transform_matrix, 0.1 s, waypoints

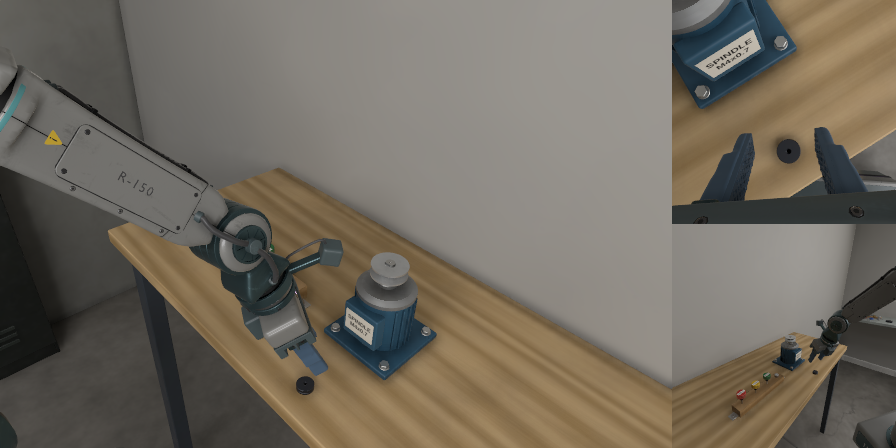R 202 -378 937, 7 -42 -90, -99 -14 -1, 47. Base. Camera -243 -315 1437, 82 -16 -55, -15 -99 5
matrix: 0.123 -0.990 0.068 0.202 -0.896 -0.140 -0.422 -0.378 0.427 -0.009 -0.904 0.937; gripper: 0.047
base: 0.000 0.000 0.000

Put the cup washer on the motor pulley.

matrix: 0.123 -0.989 0.079 0.201 -0.885 -0.145 -0.442 -0.374 0.449 -0.015 -0.893 0.915
base: 0.000 0.000 -0.001
